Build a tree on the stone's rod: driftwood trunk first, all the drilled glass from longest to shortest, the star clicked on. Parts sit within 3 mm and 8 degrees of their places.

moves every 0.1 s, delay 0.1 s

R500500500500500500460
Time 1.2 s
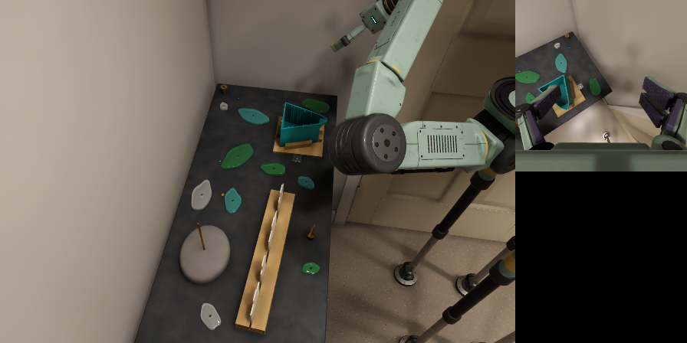C553 R557648459459579545567493574120e545629354

R496502501500500500460
R490506503499500500460
R480513505499499499460
R469519508498499499460
R460524510498499499460
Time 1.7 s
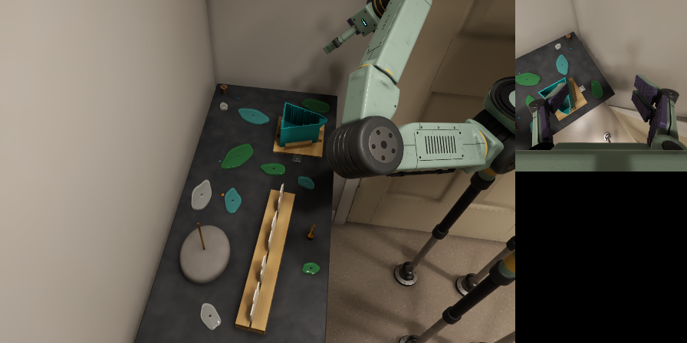C553 R549653461459580543566494575092e544632354

R456527512498500499460
R454529512498499499460
R454529512497499499465
R454528512497499499500e493517509
R453528512498499499500e493518511
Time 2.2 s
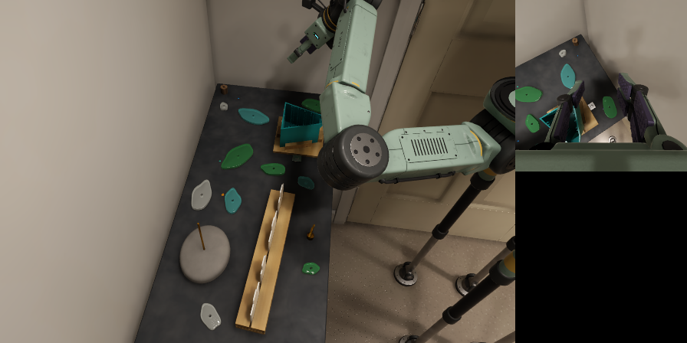C553 R525668467461584538565496576046e541641357

R453529512498499499500e493518513
R453529512497499500500
R454528512497499500500
R454528513498499499500
R454528513498499499500
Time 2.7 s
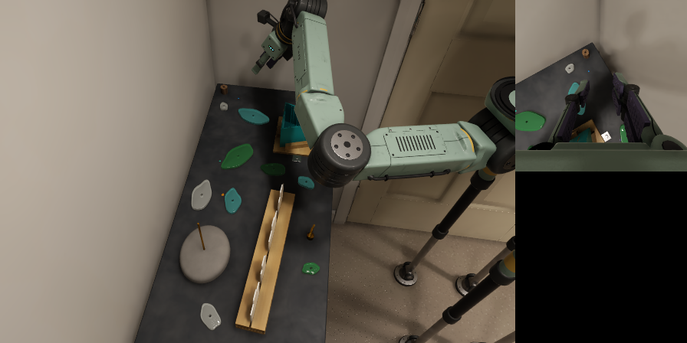C553 R500683474463587533564498577039e537649366

R456527512498499500500
R462522510498499500500
R468519508
R476514506499500500500
R484509505
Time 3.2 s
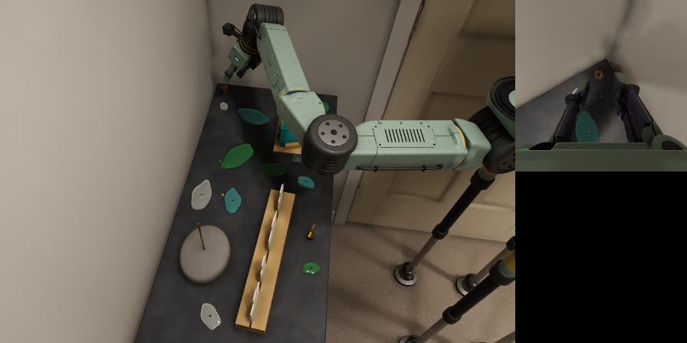C553 R481695478464588530563500578039e535654377

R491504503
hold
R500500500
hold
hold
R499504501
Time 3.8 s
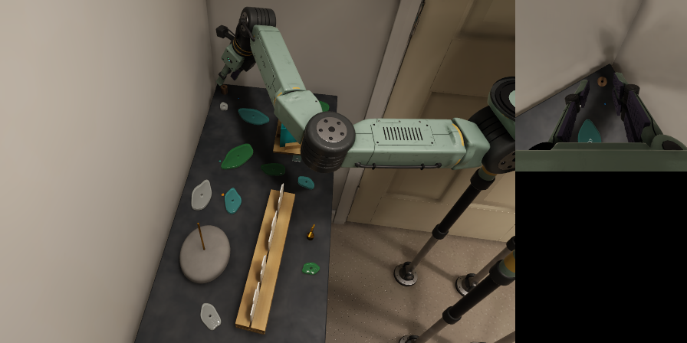C553 R479696479463588529563500578039e535654378

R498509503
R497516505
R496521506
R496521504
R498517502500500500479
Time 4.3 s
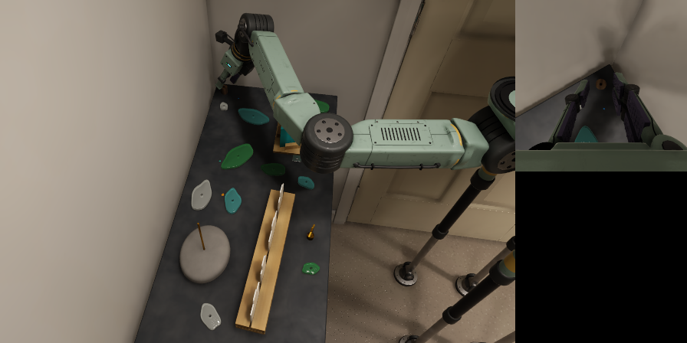C553 R477703481464588529563500578039e535658380

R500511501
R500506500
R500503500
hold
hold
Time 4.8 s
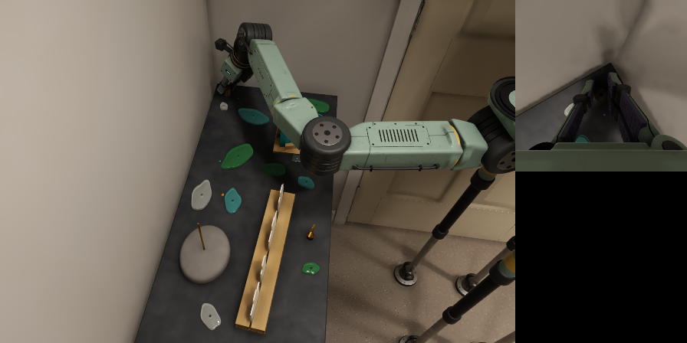C553 R477707481464588530563500578019e535660380

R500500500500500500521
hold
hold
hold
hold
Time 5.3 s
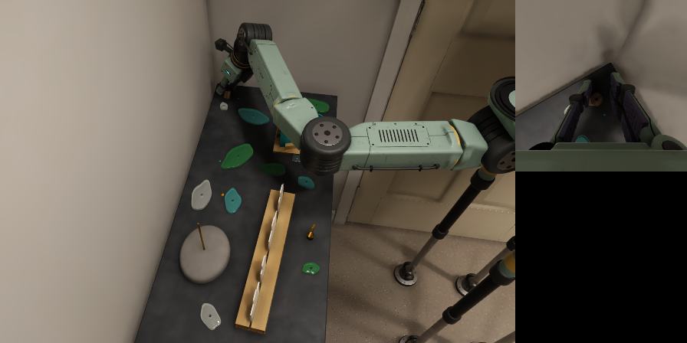C553 R477707481464588529563500578038e535660380

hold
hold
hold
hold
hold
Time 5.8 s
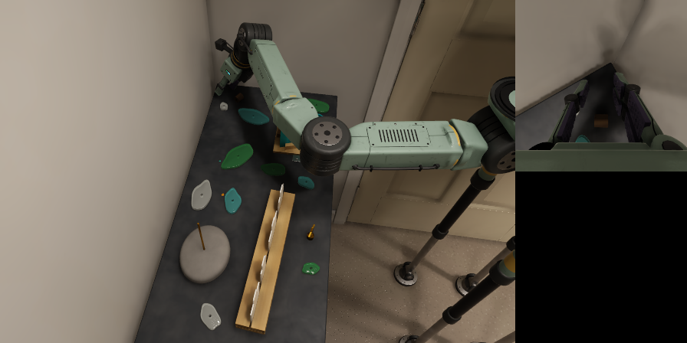C553 R477707481464588530563500578040e535660380

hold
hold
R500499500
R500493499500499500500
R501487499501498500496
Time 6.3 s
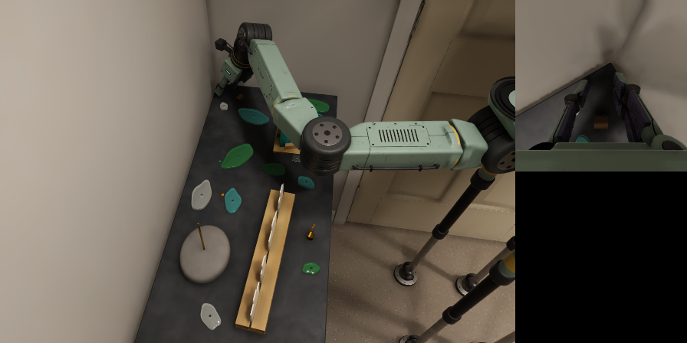C553 R477706481463588529562500578040e535659380

R503482497504493498500
R506482495507488497500
R507487494509485496500
R508495493509485496500
R508499493509484496500
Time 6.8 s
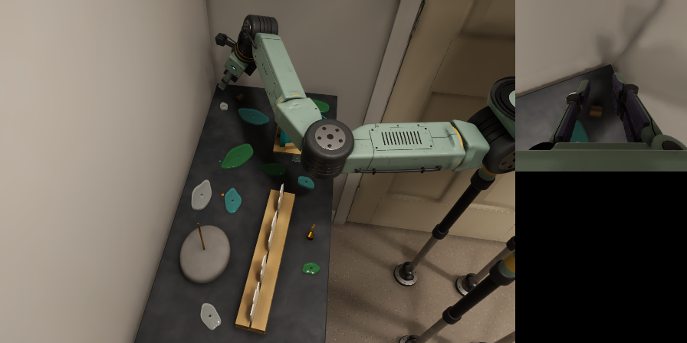C553 R480699479462587532547489587036e535658377

R508499493509484496500
R508498493509484495500
R507499494508484495500
R507499493508484496500
R508499493509484496500
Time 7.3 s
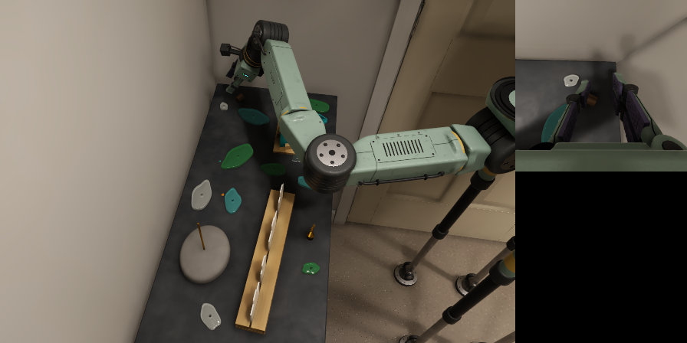C553 R484699475458584534515470594036e536661369

R508498493509484496500
R508499494509484496500
R508499494509484496500
R508499493509484495500
R507499493509484495500e503513493
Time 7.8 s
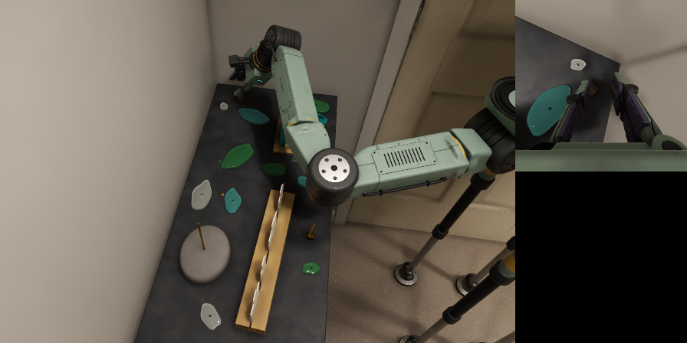C553 R489698471454581535485454587036e538666364

R507499493508484496500
R508499493508485496500
R508498493509484496500
R507498493509484496500
R508499494508485496500
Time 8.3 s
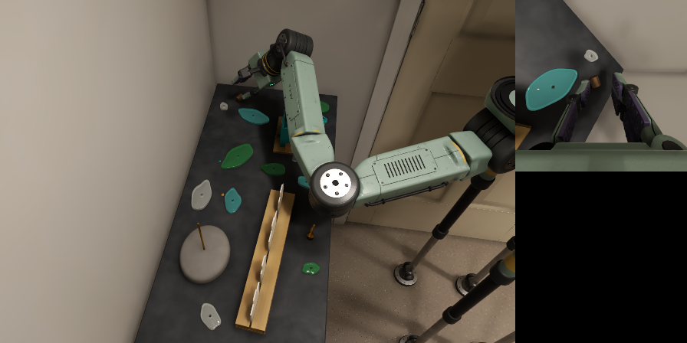C553 R493697468450579534457443570036e539672361

R507499494507486496500
R506500495507488496500
R504499496505491498500
R503500497503494499500
R501500499501497499500
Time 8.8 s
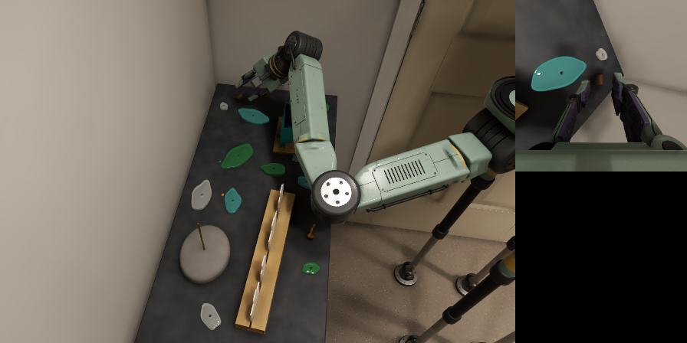C553 R495696465447578533443439555036e540675360

R500500500
hold
hold
R498501501498500498500
R496503502496500494500
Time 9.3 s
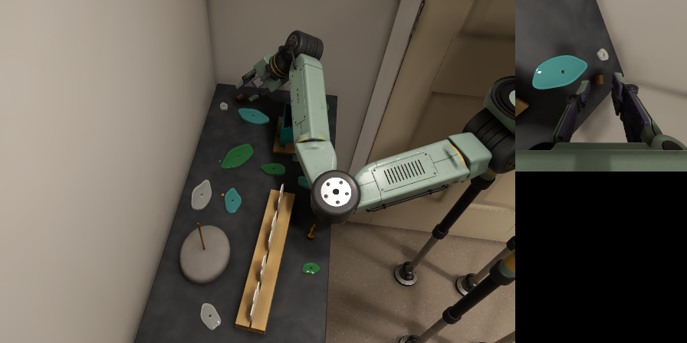C553 R495697465448579532441440554036e540675361

R494506504494500489500
R493507505492500486500
R491508506490500485500
R491507506490500484500
R491507506490500484500
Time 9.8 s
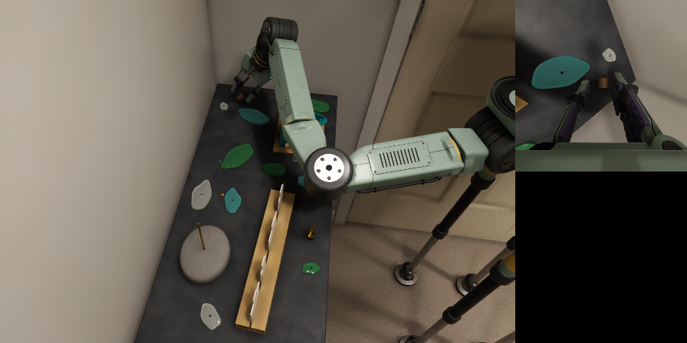C553 R491700468470594518429465561036e536669374

R491507506490500484500
R491507506490500485500
R492507505491500487500
R494509503493500490500
R496511502495500492500
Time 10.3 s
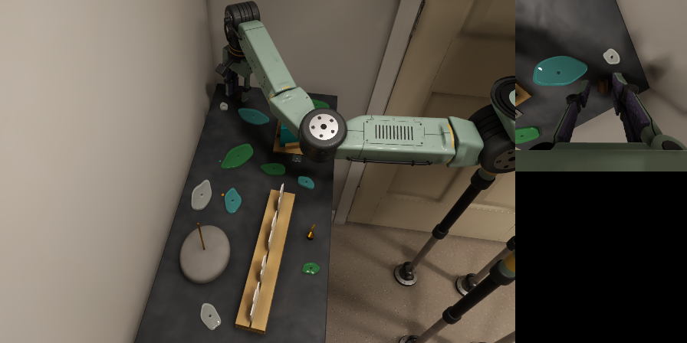C553 R487705471496600502424496565036e535663394

R498511501
R499510501499500499481
R500508500
R500505500
hold
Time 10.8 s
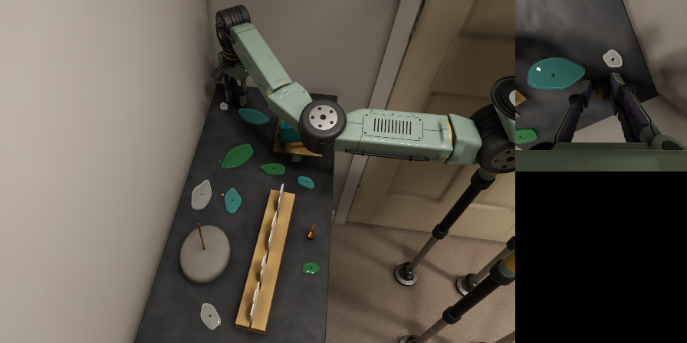C553 R486709471500600500424500565023e536664397

hold
hold
R500493501500500500497
R500483500
R500470499500501501500
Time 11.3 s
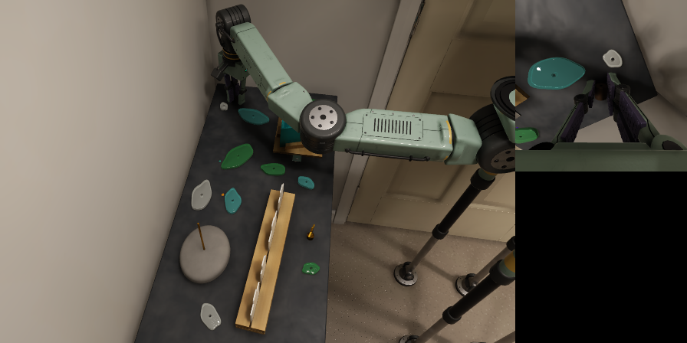C553 R486706471500600500424500565019e536662397

R499463497500503503500
R499470493500508506500e498477487
R499484487499513510500e497484475
R498495484499515512500
R497498485499515512500
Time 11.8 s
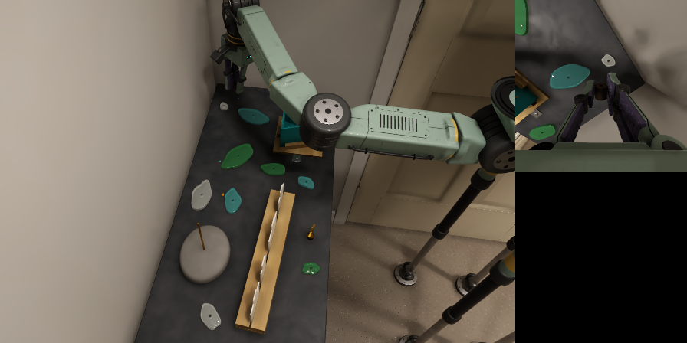C553 R486694466486599500436491577019e535654388

R498500485499515512500
R498500486499515512500
R498499485499515512500
R498499485499515512500
R498499485499515512500
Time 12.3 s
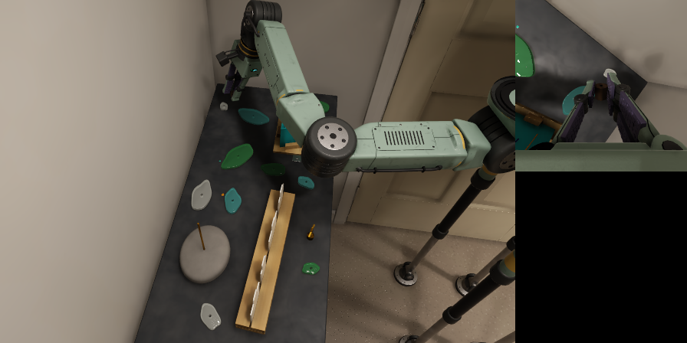C553 R485694458465593505463481591019e536654372

R498500485499515512500
R498499486499515512500
R498499486499516512500
R499499485499515512500
R499500485499515512500
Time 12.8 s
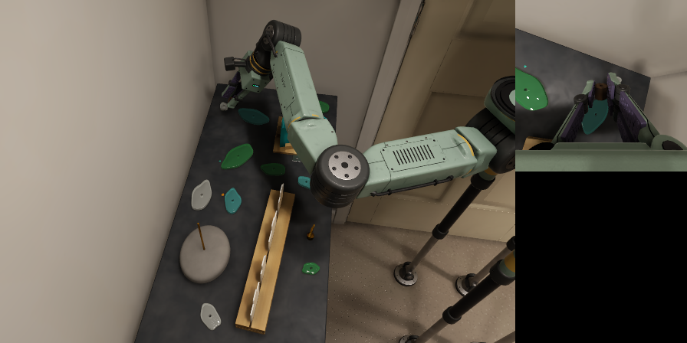C553 R484693451447583516495478597019e540656355

R498499486499515512500
R498499486499515512500
R498499485499516512500
R499499485499516512500
R499499485499515512500
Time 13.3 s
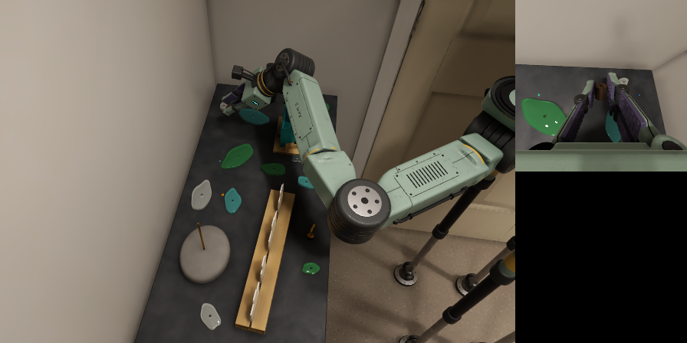C553 R483693443436571531527483595019e548660338

R499500486500515512500
R499499486500515513500e522520472
R499499486499515513500
R499502486499515512500
R499506486499515511500
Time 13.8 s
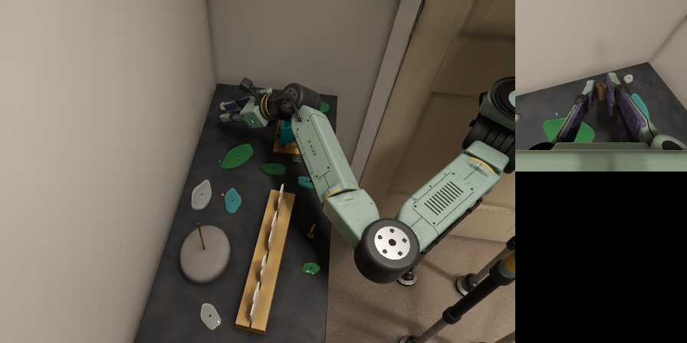C553 R483692436432557546552493585019e557666326

R499517489500511509500
R499527494500507505500
R500528498500503502500
R500522499
R500516500500500500500
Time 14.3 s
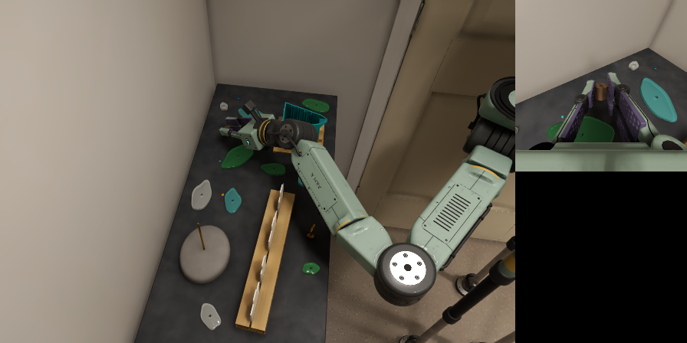C553 R483704432434550556565500576019e566677319

R500511500500500500518
R501507500
hold
R500500500
Re499495499
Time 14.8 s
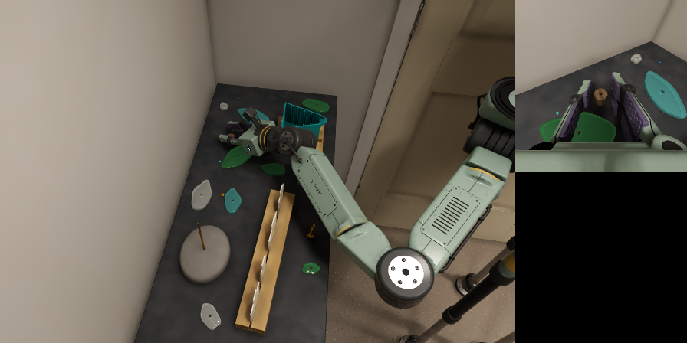C553 R483707432434550556565500576037e567679319

hold
hold
hold
R500500500498500498500
R499500500495500495500
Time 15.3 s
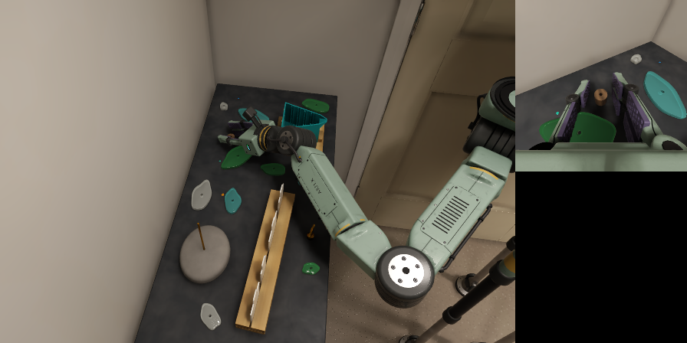C553 R483707432434551556565500576037e566677319

R499499500492500491500
R500498500490499487500
R500498499488499486500
R500497500487500485500
R500497500488500485500
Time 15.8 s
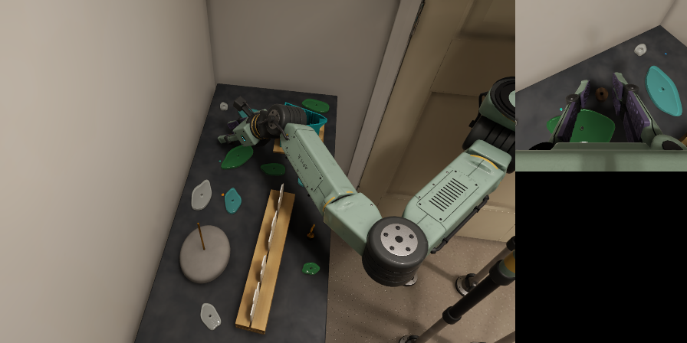C553 R482706432448573543564500577037e556657326

R500498500488499485500
R500498499487499485500
R501497500487500485500
R501497500488500486500
R500498500488499486500
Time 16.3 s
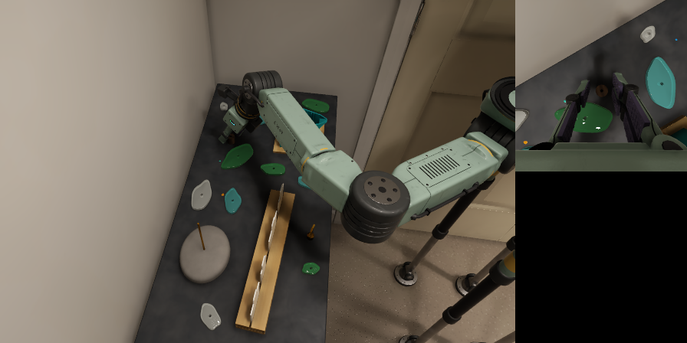C553 R483705432470592525564500577037e548646340

R500498499488499486500
R500498499488500485500
R501498499488500486500
R501499500489499487500
R501503500492499491500
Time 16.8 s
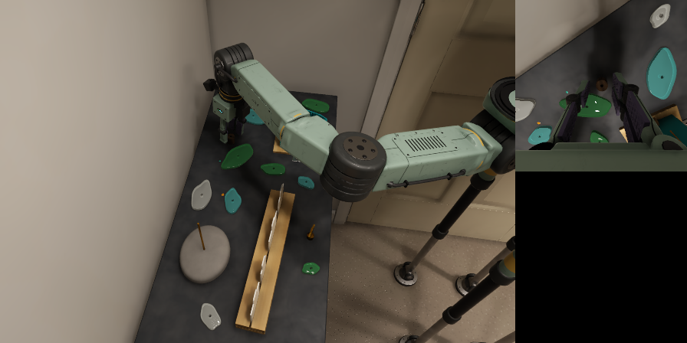C553 R483704432495600504563500578037e541642357

R500508500495500495480
R500509500
R500506500
hold
hold
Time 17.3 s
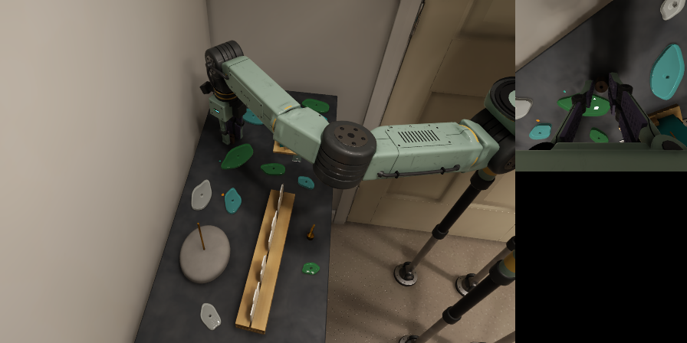C553 R483707432500600500563500578019e539643361

hold
R499493499
R499485497500501500497
R498476486500503500497
R497471474500506500500
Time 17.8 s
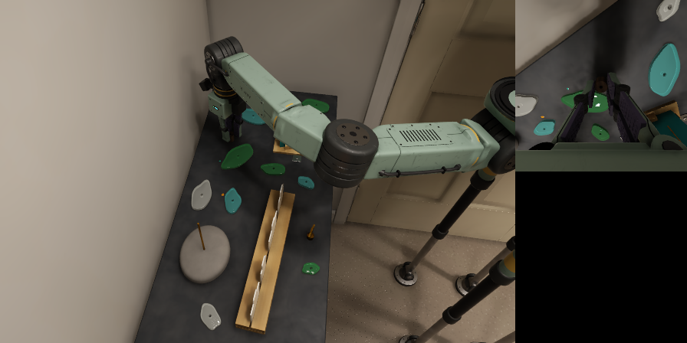C553 R483701430500600500564500577019e540640360

R495469462500509500500
R495471456500511500500
R495473454500512500500
R495473453500512499500
R494474453500512499500
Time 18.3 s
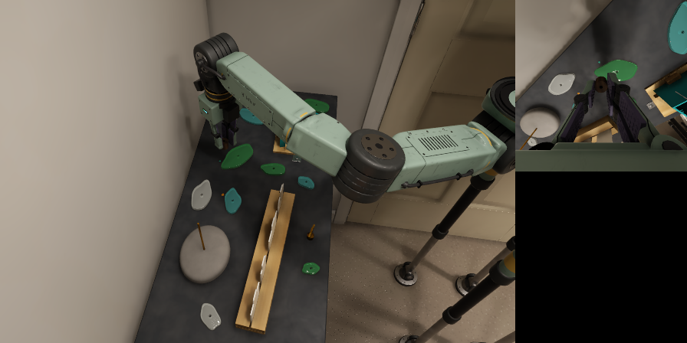C553 R480686407500600500578500563019e547634346

R494476450499512500500
R494479450499511500500
R494481450500511500500
R494482448500512500500
R494485449499512500500
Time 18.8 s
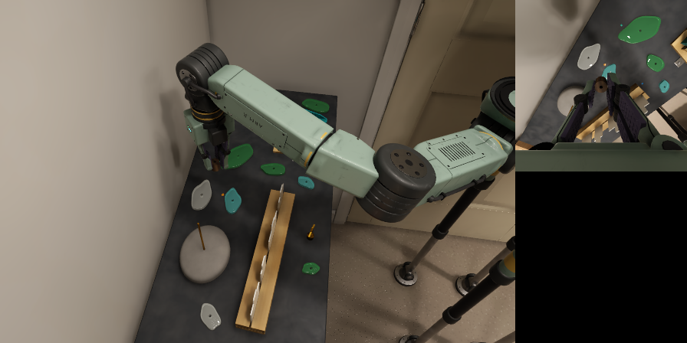C553 R477675380499600501590500544019e555630335

R494487448499512499500
R493488447500512500500
R494490449500511500500
R494490451499510500500
R495492459499509500500
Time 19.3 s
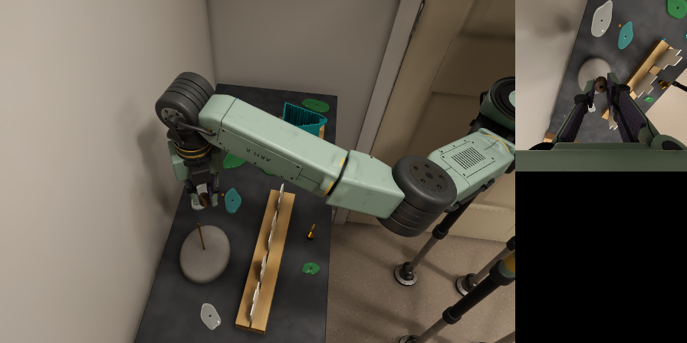C553 R474668353500600501597500524019e559630330

R496494468499507500500
R498496478499505500500
R498497486499503500500
R499498493
hold
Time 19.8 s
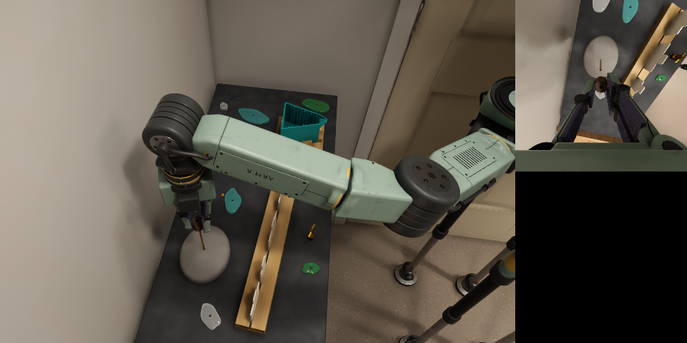C553 R473666341500600500599500516019e559629330

R500500500
hold
R500501501
R499502507
R497504513
R497507512
